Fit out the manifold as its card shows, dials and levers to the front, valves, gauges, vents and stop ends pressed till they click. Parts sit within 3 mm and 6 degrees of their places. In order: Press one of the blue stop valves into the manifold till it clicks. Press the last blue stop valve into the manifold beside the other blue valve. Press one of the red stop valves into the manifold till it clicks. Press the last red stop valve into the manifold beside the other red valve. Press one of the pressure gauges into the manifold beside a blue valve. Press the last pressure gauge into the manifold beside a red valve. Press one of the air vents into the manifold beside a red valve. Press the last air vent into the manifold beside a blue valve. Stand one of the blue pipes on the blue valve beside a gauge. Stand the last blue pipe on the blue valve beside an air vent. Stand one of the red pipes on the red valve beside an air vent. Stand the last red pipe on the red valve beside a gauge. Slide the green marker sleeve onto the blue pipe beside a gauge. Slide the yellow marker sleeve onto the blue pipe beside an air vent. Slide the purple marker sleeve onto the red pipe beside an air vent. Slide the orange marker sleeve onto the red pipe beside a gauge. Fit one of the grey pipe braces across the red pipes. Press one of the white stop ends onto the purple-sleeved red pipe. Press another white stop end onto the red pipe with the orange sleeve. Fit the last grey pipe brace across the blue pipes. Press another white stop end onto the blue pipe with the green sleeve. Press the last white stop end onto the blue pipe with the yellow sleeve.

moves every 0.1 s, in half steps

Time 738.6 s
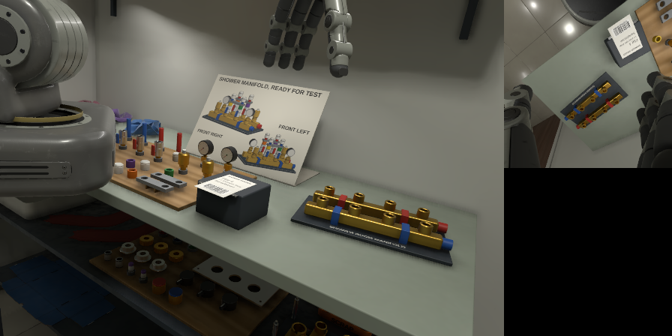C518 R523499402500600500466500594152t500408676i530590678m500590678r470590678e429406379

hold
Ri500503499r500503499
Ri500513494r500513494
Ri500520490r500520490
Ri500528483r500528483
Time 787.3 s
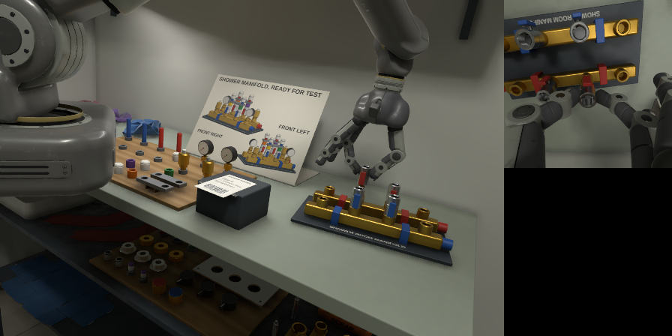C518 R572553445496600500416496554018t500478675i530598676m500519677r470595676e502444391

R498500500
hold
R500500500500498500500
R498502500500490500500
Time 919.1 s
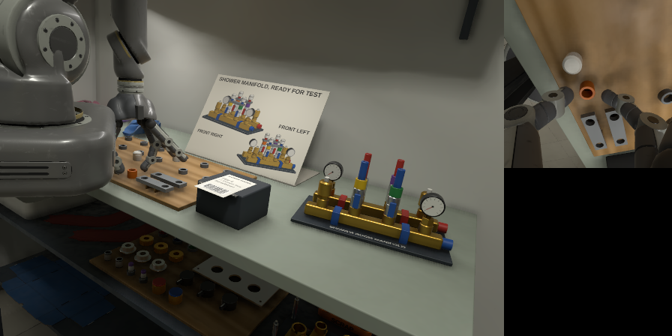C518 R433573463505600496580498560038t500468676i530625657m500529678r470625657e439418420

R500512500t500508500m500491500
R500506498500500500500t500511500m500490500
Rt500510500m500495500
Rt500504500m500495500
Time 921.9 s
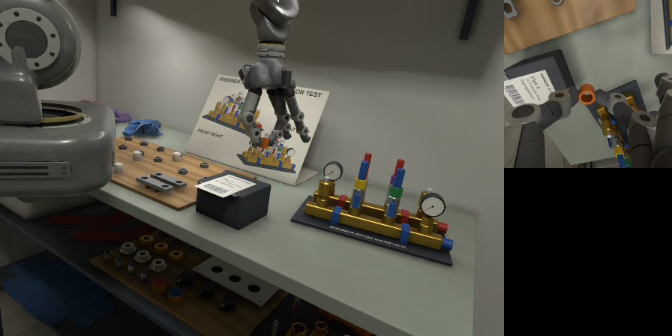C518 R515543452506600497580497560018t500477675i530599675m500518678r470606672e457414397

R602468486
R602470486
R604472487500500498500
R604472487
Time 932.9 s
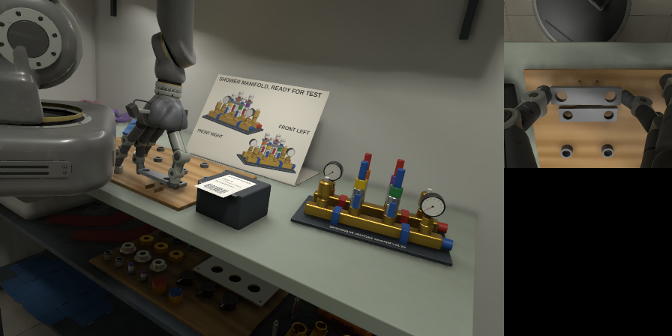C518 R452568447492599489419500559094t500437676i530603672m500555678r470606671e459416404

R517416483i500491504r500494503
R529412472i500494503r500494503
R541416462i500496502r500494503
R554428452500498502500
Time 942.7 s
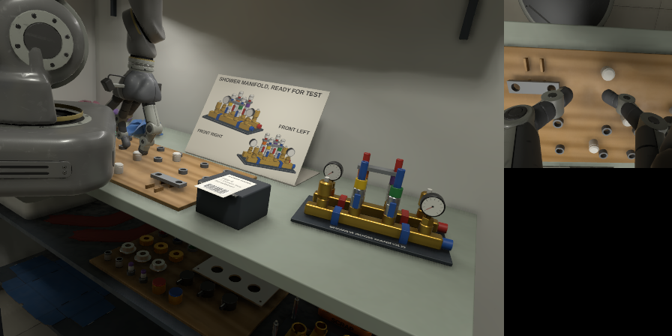C518 R430560468495600495416499555041t500466676i530625656m500530678r470622660e448414408

R432530509i500500501r500504496
R458530507r500502498
R481518503
Ri500501499
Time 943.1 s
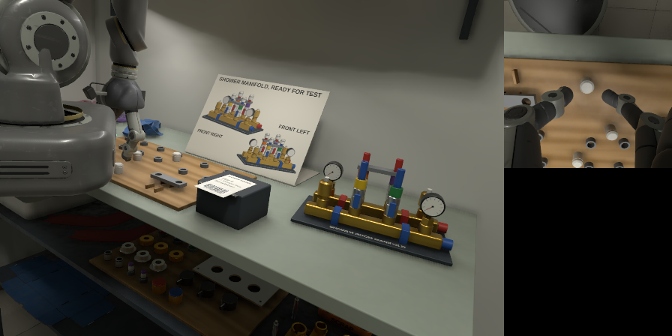C518 R422565469495600495416498555041t500466676i530623658m500531678r470624657e447417416

R500500500
hold
R502504500
R502516500
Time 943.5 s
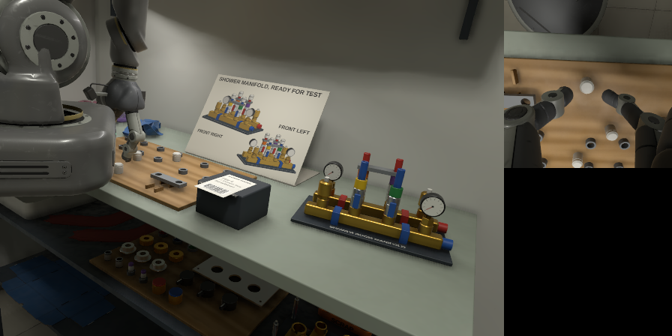C518 R422566469494600496416498555041t500466676i530623658m500531678r470624657e447417417

R502532500
R502540500
R500536500t500504500m500496500
R498524498t500505500m500495500
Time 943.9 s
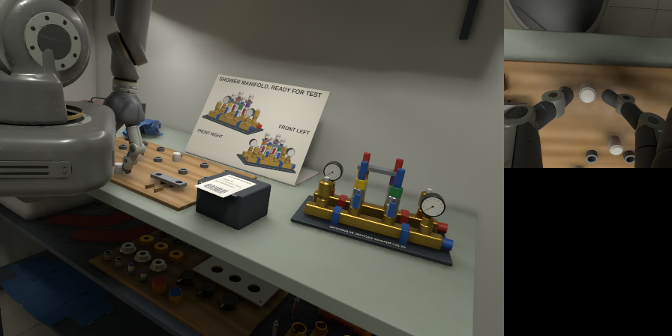C518 R422573469494600495416498555040t500467676i530623658m500530678r470624657e449421423

R500514500t500508500m500491500
R500508500t500512500m500488500
Rt500502500m500499500
Rt500506499i500500499m500493498r500498502
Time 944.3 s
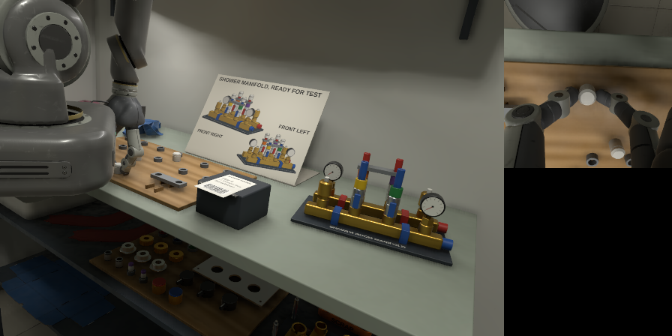C518 R422575469495600495416498555023t500475676i530623658m500521678r470624657e449422425

R500500500t500511496i500497503m500484493r500493506
R500500500t500517494i500493505m500475490
Rt500516494i500492506r500492506
Ri500492506r500492506
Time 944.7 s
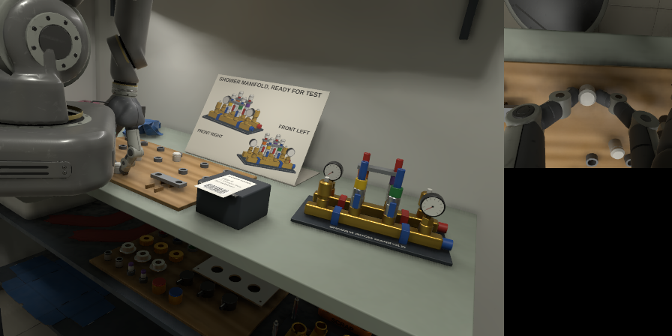C518 R422575469494600496416498555018t500477675i530615665m500518677r470616664e449422425

Ri500492505r500492506
R500496500i500492505r500492505
R504478499i500492505r500492505
R513458494i500492505r500492505
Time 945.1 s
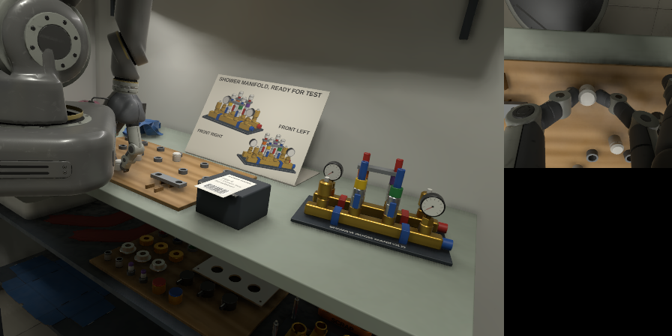C518 R423572469494600496416498555018t500477675i530605671m500519677r470607670e449421423

R535446485i500492504r500492505
R558442477
R578448470
R589458466i500496502
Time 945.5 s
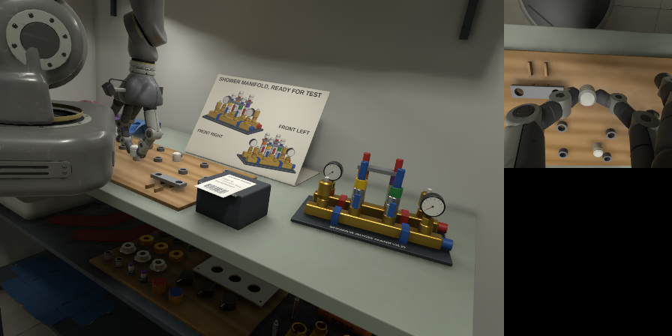C518 R437560463494600496416497555018t500477675i530598675m500519677r470600674e449414407

R593468467
R595472467
R597476467
R597478467
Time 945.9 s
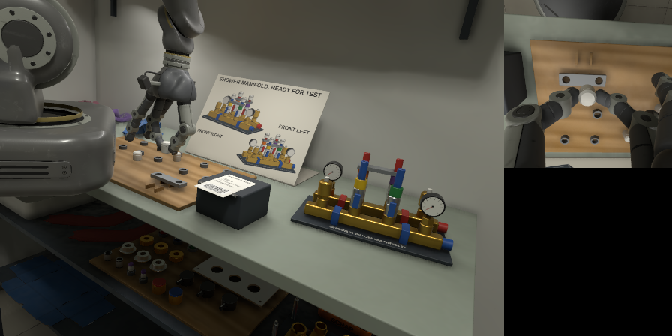C518 R458554456494600496416497555018t500477675i530595676m500519677r470600675e449411396

R598480470
R598482470
R598482470
R598480474
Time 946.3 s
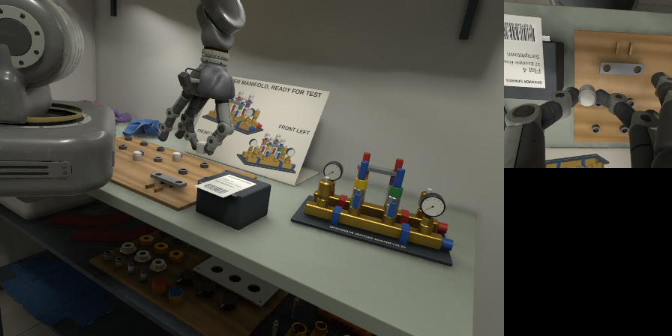C518 R480550449494600496416497555018t500477675i530595676m500519677r470600675e451411391

R599480476500500500500
R599482476
R599482478
R601482480
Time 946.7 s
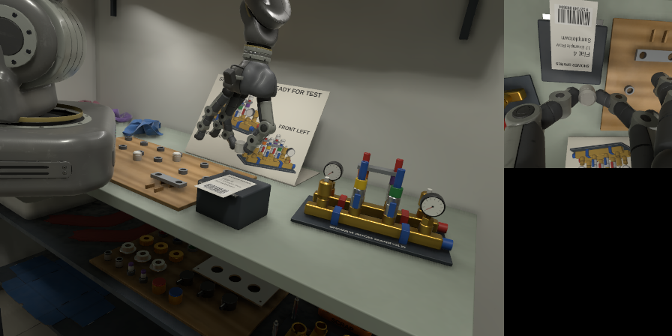C518 R502545444493600496416496554018t500477675i530595676m500519677r470600675e458413388

R600482484
R600482484
R600480486
R601480488
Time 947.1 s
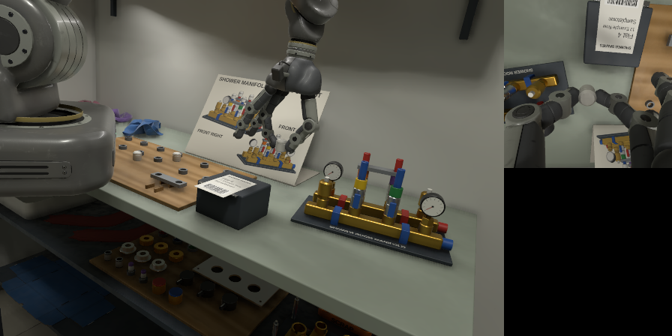C518 R524541441493600496416496554018t500477675i530595676m500519677r470600675e468417386

R601482490
R601482492
R602482495
R602482495500500500500
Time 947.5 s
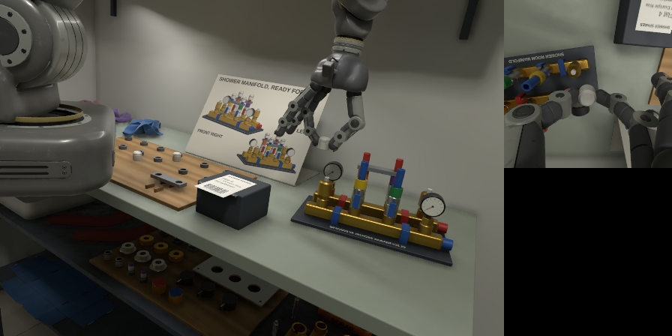C518 R547537439493600496416496555018t500477675i530595676m500519677r470600675e481424387

R602482497
R602484499
R602486499
R602490499
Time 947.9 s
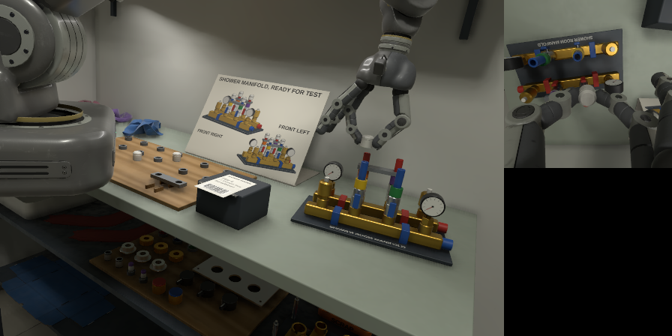C518 R570533438492600496416495554018t500477675i530595676m500519677r470600675e494435389

R599496500
R591502501
R565516501
R538524502
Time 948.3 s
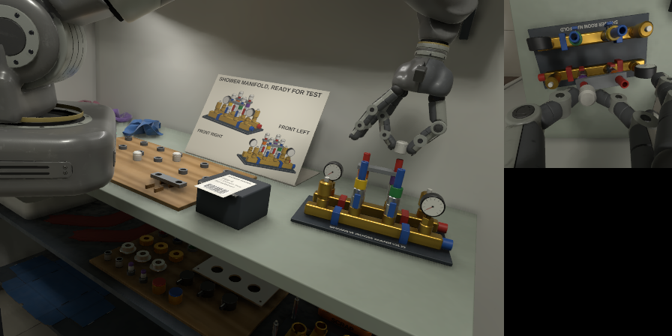C518 R587535438492600496416495555018t500477675i530595676m500519677r470600675e505450395

R516516501
hold
hold
hold
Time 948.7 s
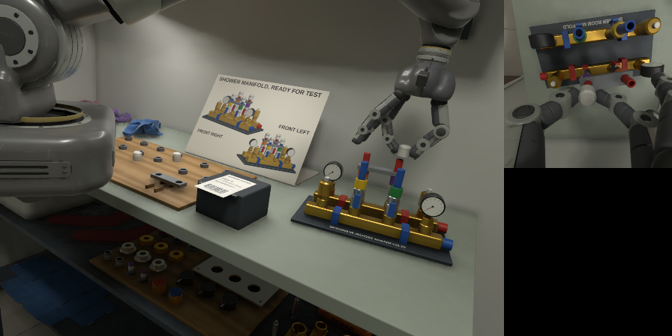C518 R588536438493600496416496554018t500477675i530595676m500519677r470600675e507453396

R500502500
R500506500
R498508500
R498510500
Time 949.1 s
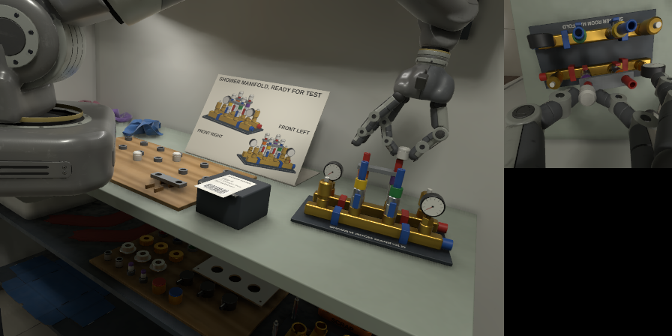C518 R588538438493600496416496554018t500477675i530595676m500519677r470600675e507453396

R500510500
R500510500
R500512500
R500516500
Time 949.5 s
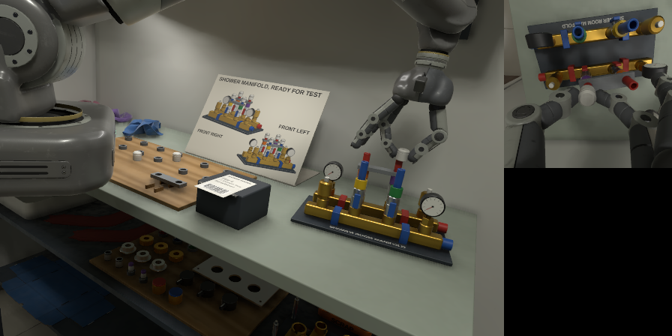C518 R588539438493600496416496554018t500477675i530595676m500518677r470600675e507453396

R500520500
R500524500
R502526498
R502512500
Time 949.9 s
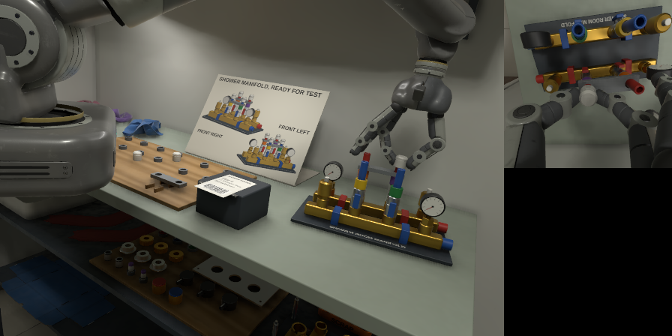C518 R588543438493600496416496554015t500478675i530595676m500517676r470600675e508454396

R498506500
R498512500
R500514500
hold
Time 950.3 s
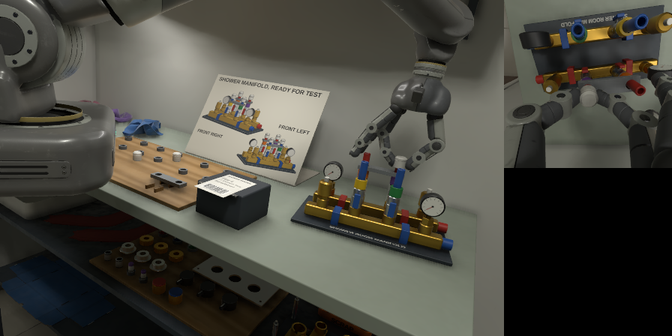C518 R588544438493600496416496554014t500479674i530595676m500517676r470600675e508454395

hold
hold
hold
hold
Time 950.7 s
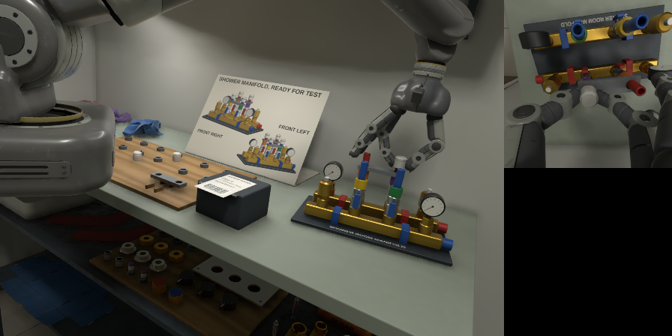C518 R588544438493600496416496554014t500479674i530595676m500517677r470600675e508455395

hold
hold
hold
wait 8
R500504500
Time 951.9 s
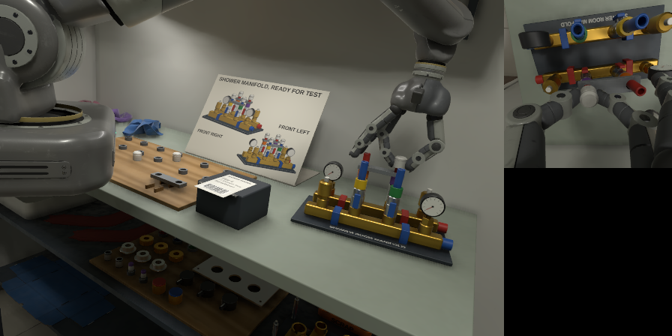C518 R588544438493600496416496554014t500479674i530595676m500517677r470600675e508455395

R500502500t500510497m500483493
Rt500503499m500494498
R498502500t500499500m500501500
Rt500498500m500502500
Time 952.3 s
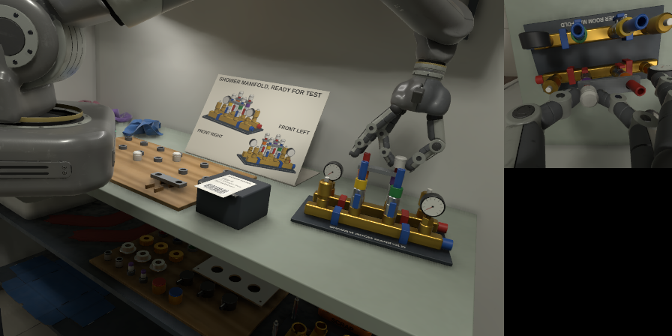C518 R588544438493600496416496554018t500478674i530595676m500519677r470600675e508454395

Rt500497500m500503500
Rt500497500
Rt500497500m500502500
hold
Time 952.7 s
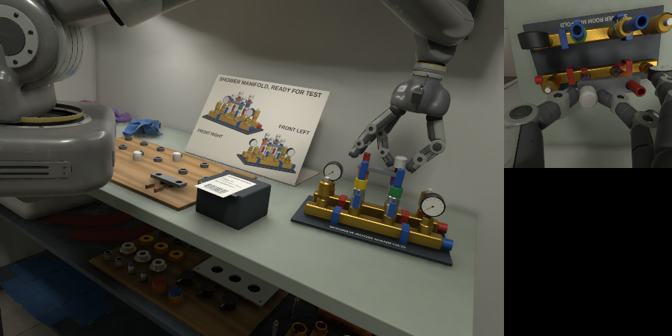C518 R588544438493600496416496554023t500475675i530595676m500521677r470600675e508455395

R500496500t500496500i500511494m500505500r500509494
R500476500t500496501i500517491m500506501r500514491
R496452501t500496501i500520488r500519487
R468444507i500516489r500516489
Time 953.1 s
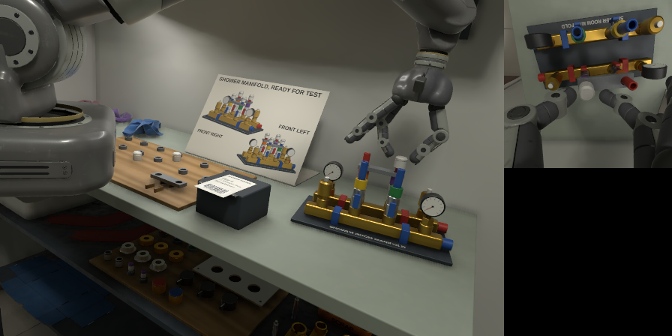C518 R587537439493600496416496555033t500471675i530613667m500527678r470615665e506453395

R439452512t500496501i500512491m500504500r500511491
R414472518i500509492m500504500r500506495
R399494520502500500500t500497500
R393506523t500498500i500502498r500502498
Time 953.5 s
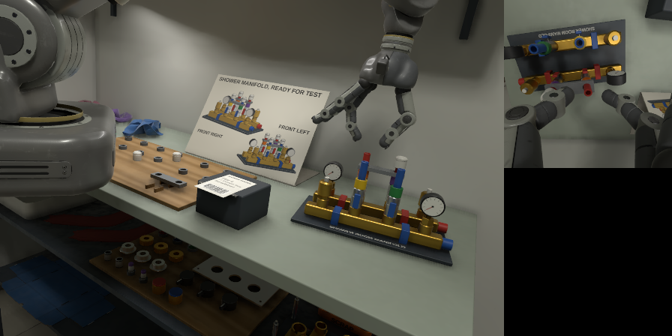C518 R567533443494600497416496555039t500468676i530620661m500531678r470624658e495437392

R393510523i500503497
R393514525i500503497
R395516525i500505496
R396516526500500500500i500503497
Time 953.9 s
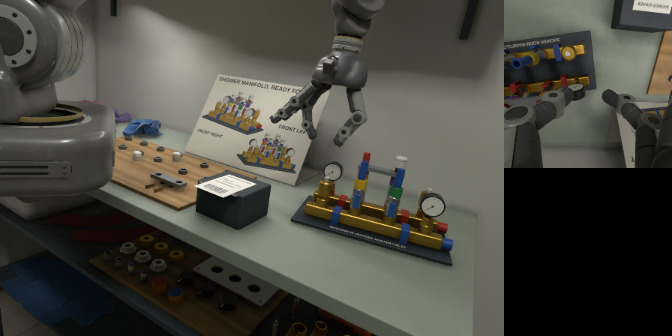C518 R544536448494600497416497555040t500467676i530620661m500531678r470624657e483426391

R395516525
R394516527502500500500i500505496
R396518527i500503497
R398518528
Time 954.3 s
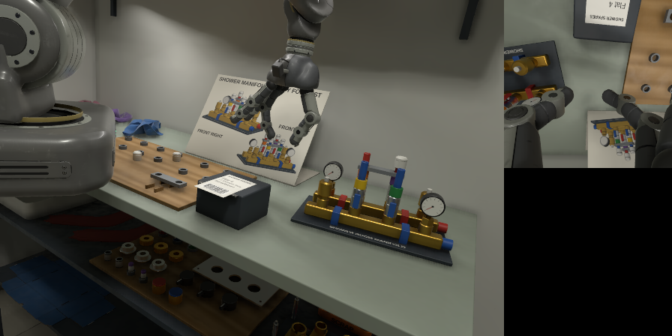C518 R520540455495600498416497555040t500467676i530620661m500531678r470624657e472419392

R398518530502498500500i500505496
R397516532i500505496
R397516534
R399518536i500504496
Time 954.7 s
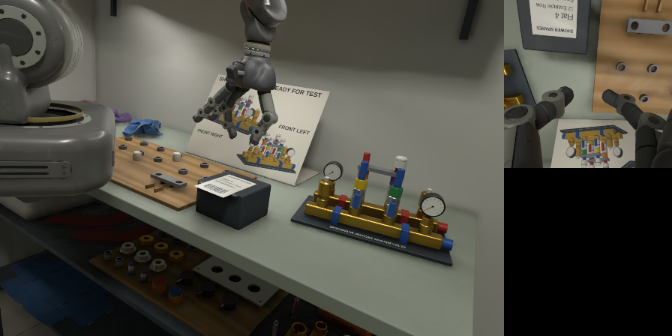C518 R497544462495600498416497554040t500467676i530623658m500531678r470624657e463415394

R398518538502500500500i500502498
R399516536
R398518538502500500500
R400518540
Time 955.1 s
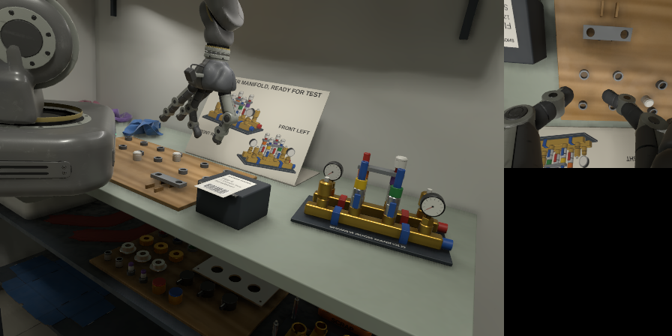C518 R475549471496600499416497554040t500467676i530625657m500531678r470624657e457414399

R402518543
R402518543502500500500
R403518545
R403516545
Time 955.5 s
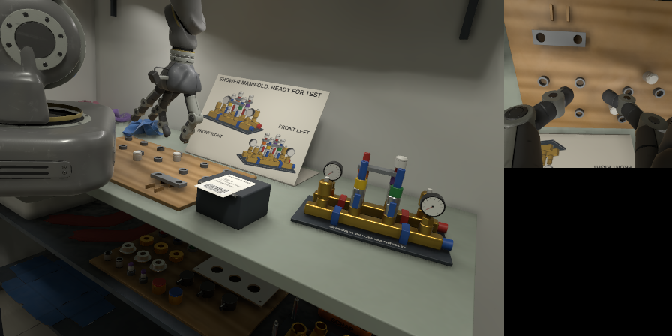C518 R453553480496600499416497555040t500467676i530625657m500531678r470624657e455416407

R403516547502500498500
R403518547
R403518549502498500500
R404516551
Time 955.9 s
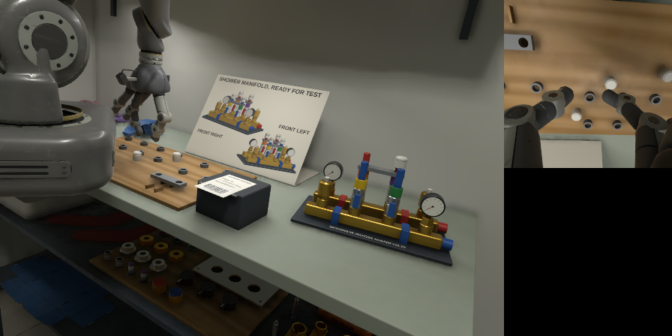C518 R431557491498600500416498554040t500467676i530625657m500531678r470624657e451420419

R407518549502500500500
R407520549
R405520549
R409520550
